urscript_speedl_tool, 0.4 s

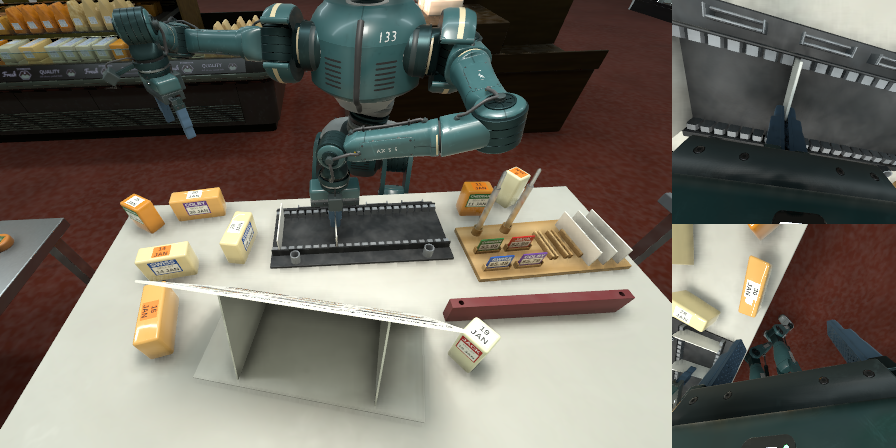R -397 362 690, 1 100 0, -70 1 72, 110. L -12 546 525, 0 100 0, 100 0 5, 2. Base. Camera 595, -1 73 69, 100 2 0

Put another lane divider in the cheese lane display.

speedl(in_tool([0.000, 0.000, 0.000, 0.00, 0.00, 0.00]), a=5) # right
rq_move(0) # right
speedl(in_tool([0.000, 0.000, 0.012, 0.00, 0.00, 0.00]), a=5) # left
rq_move(255) # left
set_base([0.000, 0.000, 0.000])
